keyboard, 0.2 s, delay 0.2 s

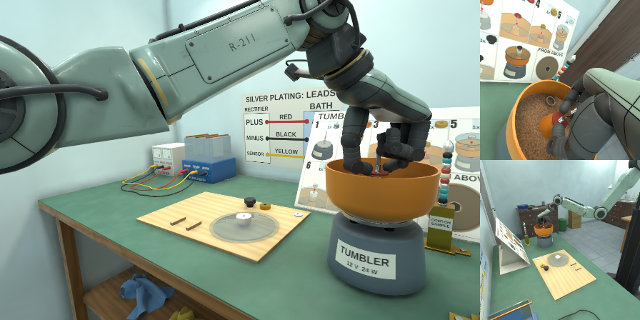R 219 107 402, 2 100 2, 98 -3 17, 11, tips 22 35 129, 23 76 131, 8 53 80, -13 50 71. Camera 272, -1 18 98, 100 4 0

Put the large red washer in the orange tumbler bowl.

> thumb 0 -2 0 index 0 2 0
